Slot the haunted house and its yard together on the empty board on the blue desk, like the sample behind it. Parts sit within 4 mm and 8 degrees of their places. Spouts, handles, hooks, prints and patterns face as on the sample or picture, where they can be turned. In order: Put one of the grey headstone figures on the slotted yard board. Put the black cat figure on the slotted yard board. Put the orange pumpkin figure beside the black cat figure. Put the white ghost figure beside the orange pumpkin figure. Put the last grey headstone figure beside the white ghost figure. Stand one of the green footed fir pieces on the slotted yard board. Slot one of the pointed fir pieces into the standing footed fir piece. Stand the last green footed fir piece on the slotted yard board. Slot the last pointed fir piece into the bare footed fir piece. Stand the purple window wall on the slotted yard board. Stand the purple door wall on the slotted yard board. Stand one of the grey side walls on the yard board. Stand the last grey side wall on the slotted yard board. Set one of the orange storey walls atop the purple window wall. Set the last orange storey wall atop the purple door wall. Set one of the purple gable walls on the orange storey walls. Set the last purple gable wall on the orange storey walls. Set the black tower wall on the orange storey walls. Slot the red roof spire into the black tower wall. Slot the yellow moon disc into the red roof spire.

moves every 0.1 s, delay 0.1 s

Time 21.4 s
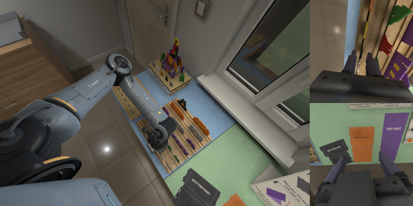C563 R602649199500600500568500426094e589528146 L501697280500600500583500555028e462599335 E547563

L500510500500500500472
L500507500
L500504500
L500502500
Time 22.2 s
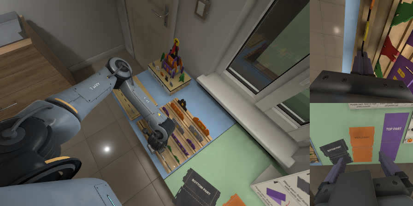C563 R602649199500600500568500426094e589528146 L501701280500600500583500555004e462600334 E547563

L500482500e503488504
L499479501
L495479507
L490480514
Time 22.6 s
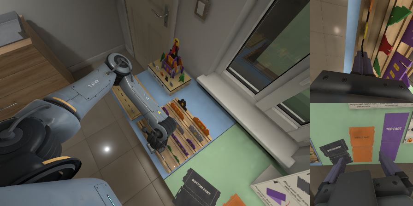C563 R602649199500600500568500426094e589528146 L501693280501600500583499555003e461594336 E547563

L483483525
L478486534
L474488539
L472491541
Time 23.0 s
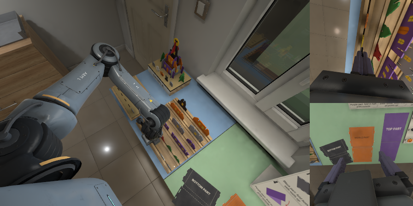C563 R602649199500600500568500426094e589528146 L493685293500600500583500555003e443587343 E547563

L472493542e447481505
L472495543e449483500
L472496543e451485496
L471498542
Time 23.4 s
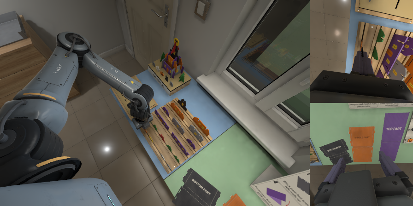C563 R602649199500600500568500426094e589528146 L480682312500600500583500555003e420579343 E547563

L472500542
L472501543
L472503543
L472505542
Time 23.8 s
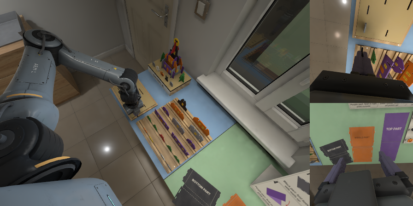C563 R602649199500600500568500426094e589528146 L467682331500600500583500555003e402576338 E547563

L474508539
L476510536
L481513528
L488515518
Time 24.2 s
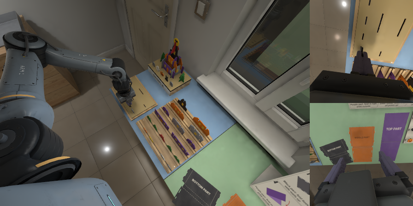C563 R602649199500600500568500426094e589528146 L456686348500600500583500555003e396576335 E547563

L495520508
L499523502
L500518500e509503504
L500510500
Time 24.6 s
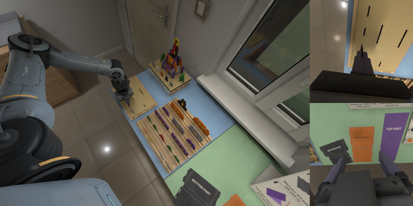C563 R602649199500600500568500426094e589528146 L454695351500600500583500555003e399578337 E547563

L500504500
hold
hold
hold
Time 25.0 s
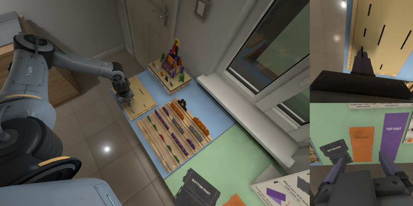C563 R602649199500600500568500426094e589528146 L454697351500600500583500555003e400578337 E547563

L500500501
L500502501
L500504500
L500505500
L500505500
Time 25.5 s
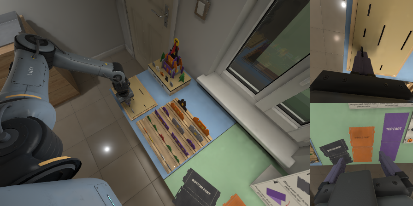C563 R602649199500600500568500426094e589528146 L454698351500600500583500555003e401579337 E547563

L500505500
L500505500
L500505500
L500505500
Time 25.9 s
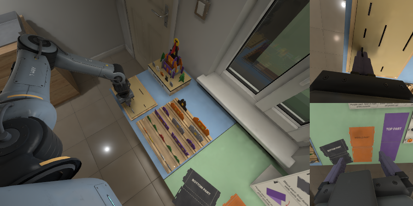C563 R602649199500600500568500426094e589528146 L454700351500600500583500555003e402580338 E547563

L500505500
L500504499
L500503499
hold
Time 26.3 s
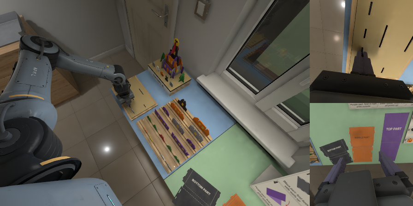C563 R602649199500600500568500426094e589528146 L454702351500600500583500555003e402580338 E547563

hold
L500502500500500500525
L500501500
hold
hold
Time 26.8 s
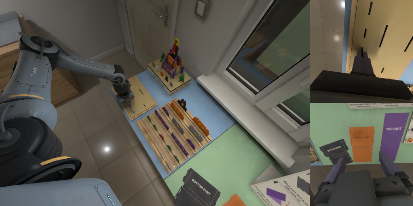C563 R602649199500600500568500426094e589528146 L454702351500600500583500555003e402580338 E547563

hold
hold
hold
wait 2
L500493500
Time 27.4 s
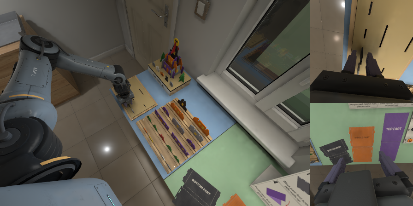C563 R602649199500600500568500426094e589528146 L454702351500600500583500555028e402580338 E547563

L500486500
L500482500
L501482499
L505485493
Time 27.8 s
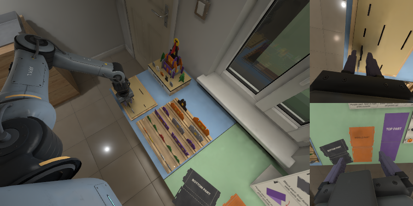C563 R602649199500600500568500426094e589528146 L454696351500600500583500555028e399578336 E547563

L510489485
L517493474
L524496465
L528500459e524505509
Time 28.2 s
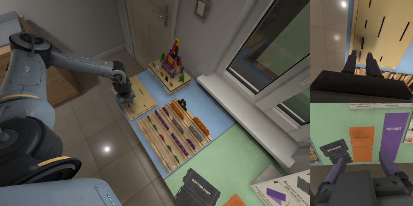C563 R602649199500600500568500426094e589528146 L460691342500600501583500555028e401578338 E547563

L529502456
L530503456
L529504456
L527505458
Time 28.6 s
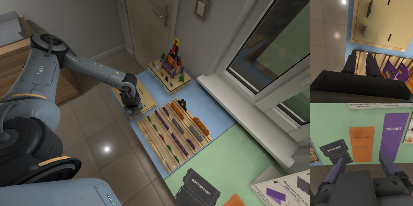C563 R602649199500600500568500426094e589528146 L474692321500600501583500555028e416583342 E547563

L525505462e541512504
L520504472
L513503482
L505503491
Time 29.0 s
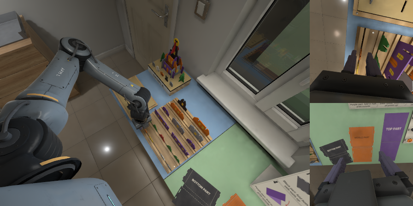C563 R602649199500600500568500426094e589528146 L483694308500600500583500555028e430587343 E547563

hold
L500500500
L500500500
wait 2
L500506500
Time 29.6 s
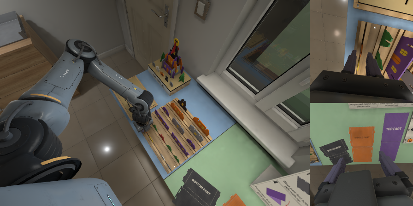C563 R602649199500600500568500426094e589528146 L484695307500600500583500555028e430588343 E547563

L500511499
L500514498500499501500
L500515500
L501514500
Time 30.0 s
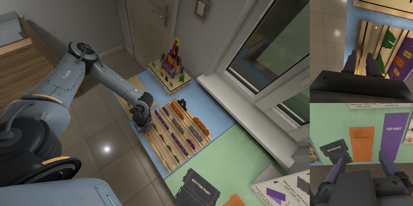C563 R602649199500600500568500426094e589528146 L484700306499600500583500556028e432591342 E547563

L500511500500500500472
L500507500
L500504500
hold
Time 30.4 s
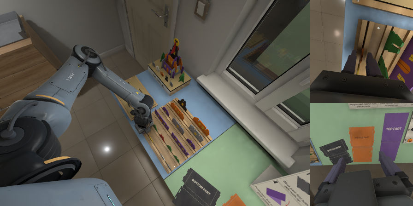C563 R602649199500600500568500426094e589528146 L484704306499600500583501556028e433593341 E547563

hold
hold
hold
L500497500
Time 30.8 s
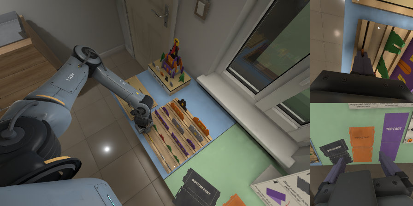C563 R602649199500600500568500426094e589528146 L484704306499600500583501556004e433593341 E547563

L500493500
L500490500
L499488501
L496487506
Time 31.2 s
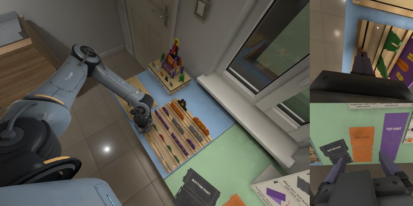C563 R602649199500600500568500426094e589528146 L484701306499600500583500556003e432591342 E547563

L492487512
L487487519
L482487526e471482501
L479487531
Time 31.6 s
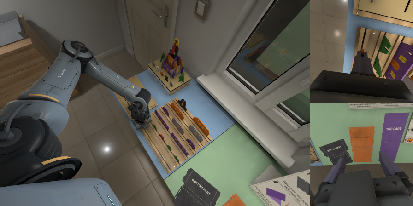C563 R602649199500600500568500426094e589528146 L479695313499600500583500556003e422585342 E547563

L478488533
L478489533
L478489534
L478490534
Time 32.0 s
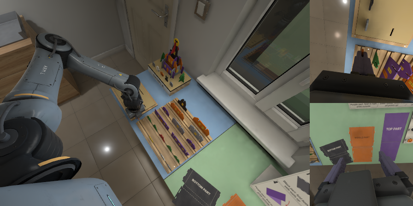C563 R602649199500600500568500426094e589528146 L469689328499600500583500556003e407579340 E547563

L478492534
L478494533
L477496533
L477499534
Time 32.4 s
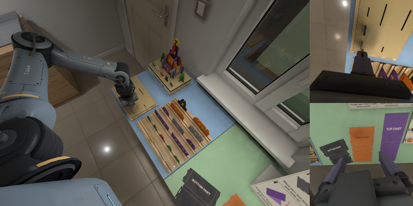C563 R602649199500600500568500426094e589528146 L458686345499600500583501556003e398576336 E547563

L478502534
L479506532
L481510528
L486516521
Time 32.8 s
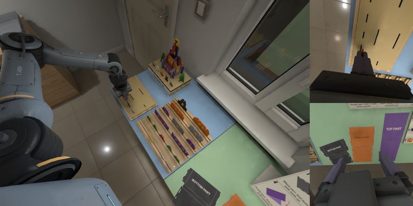C563 R602649199500600500568500426094e589528146 L449688359499600500583501556003e395576335 E547563

L491520514
L496522507e510503505
L499521502
L500514500
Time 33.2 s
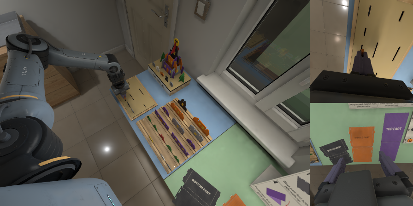C563 R602649199500600500568500426094e589528146 L446697363499600500583501556003e399578337 E547563

L499508499
L500503500
L501501500
L501500500500501500500
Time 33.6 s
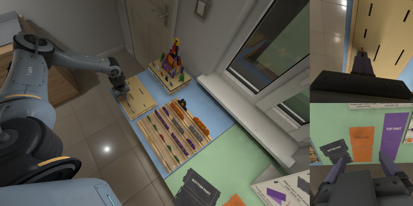C563 R602649199500600500568500426094e589528146 L446699363499600500583501556003e400578337 E547563

L500500500
hold
hold
L500502500
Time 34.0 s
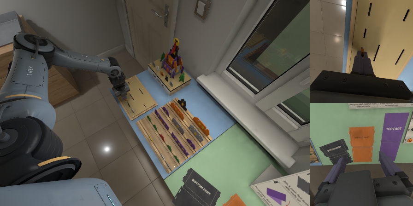C563 R602649199500600500568500426094e589528146 L446699363499600500583500555003e400578337 E547563

L500504500
L500505499500500499500
L500505500
L499505500
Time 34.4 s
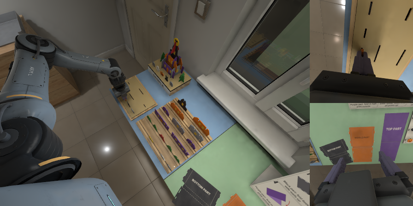C563 R602649199500600500568500426094e589528146 L446702363500600500583500555003e400579337 E547563

L500505500
L500505500
L500505500
L500505500
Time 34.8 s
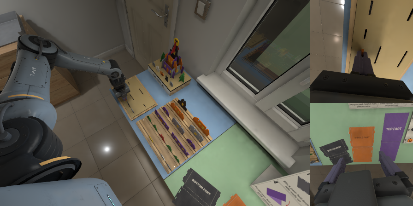C563 R602649199500600500568500426094e589528146 L446703363500600500583500556003e401580337 E547563

L500505499
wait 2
L500502500500500500525
hold
L500501500
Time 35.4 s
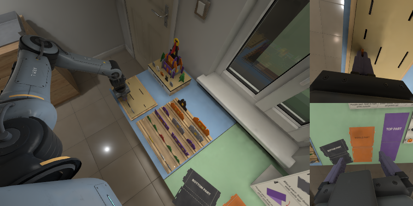C563 R602649199500600500568500426094e589528146 L446704363500600500583500556003e402580337 E547563

hold
hold
hold
hold
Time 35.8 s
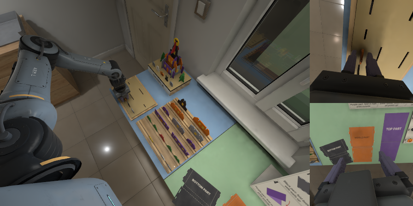C563 R602649199500600500568500426094e589528146 L446704363500600500583500556028e402580337 E547563

hold
L500500500
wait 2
L500494500
L500487500
L500482500
L500480499
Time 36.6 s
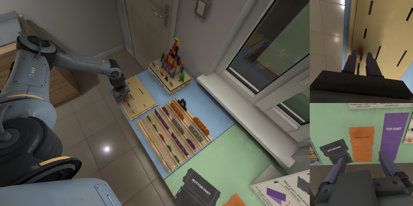C563 R602649199500600500568500426094e589528146 L446700363500600501583500556028e399578337 E547563

L505482493
L510485485
L518489474
L524492464
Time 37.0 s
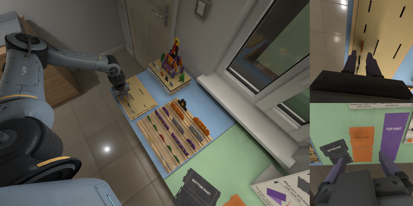C563 R602649199500600500568500426094e589528146 L449693358500600501583500556028e396576335 E547563

L528494458
L529496455e517503507
L530497455e523504509
L531498455e528506510
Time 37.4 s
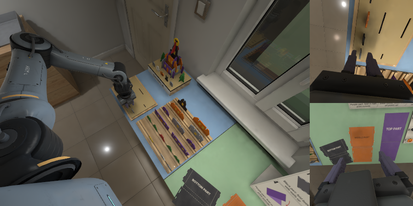C563 R602649199500600500568500426094e589528146 L462690339500600501583500556028e403578338 E547563

L530499455e532508510
L530500455
L530500455
L530501455
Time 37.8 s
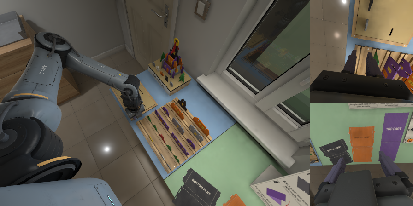C563 R602649199500600500568500426094e589528146 L477690316500600501583500556028e419582342 E547563

L530502456
L530502455e554514499
L530502455e557513495
L531502455e556516490
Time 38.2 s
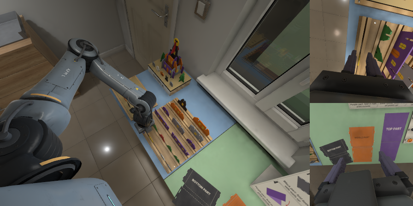C563 R602649199500600500568500426094e589528146 L489691299500600501583500556028e443589342 E547563

L530503456e555516485
L529502456e554514481
L528502457e551512478
L526502461e550502477
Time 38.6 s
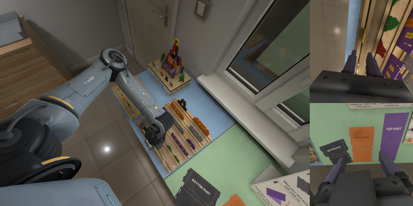C563 R602649199500600500568500426094e589528146 L502692279500600500583500556028e467596334 E547563

L520502471e539498481
L513501482e523500487
L505501491
hold
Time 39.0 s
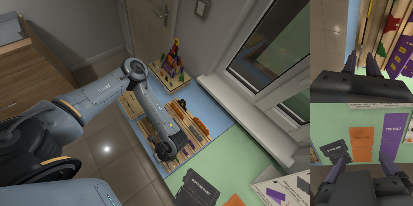C563 R602649199500600500568500426094e589528146 L510692267500600500583500556028e479595327 E547563

hold
hold
hold
L500505500
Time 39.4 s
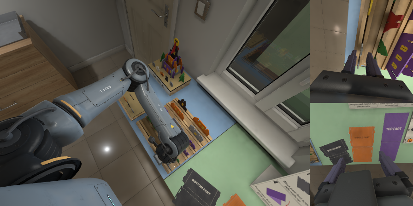C563 R602649199500600500568500426094e589528146 L510693267500600500583500556028e479596327 E547563

L500511500
L499514500
L499514500
L500512501
